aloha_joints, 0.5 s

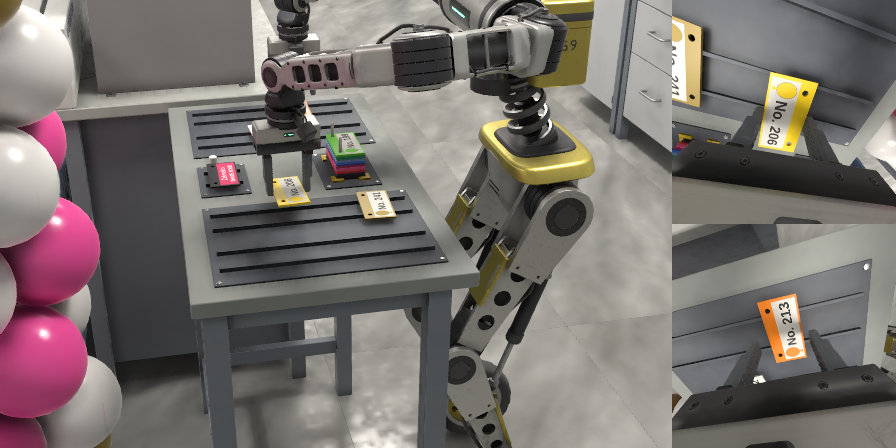R joints 102 74 -110 115 -91 80 -49, 376 -332 53, 0 0 -100, -100 1 0, 67. L joints 101 37 -111 95 -83 74 -32, 469 168 54, 0 -1 -100, 100 5 0, 55. Torso joints 398. Base. Camera 678 1692 765, -17 -87 -46, -98 20 -1
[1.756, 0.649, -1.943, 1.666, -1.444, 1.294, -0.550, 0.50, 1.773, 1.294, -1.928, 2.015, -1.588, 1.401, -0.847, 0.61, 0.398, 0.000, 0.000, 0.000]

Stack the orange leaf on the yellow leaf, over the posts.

[1.859, 0.540, -1.854, 1.905, -1.375, 1.367, -0.239, 0.45, 1.773, 1.294, -1.928, 2.015, -1.588, 1.401, -0.847, 0.61, 0.398, 0.000, 0.000, 0.000]
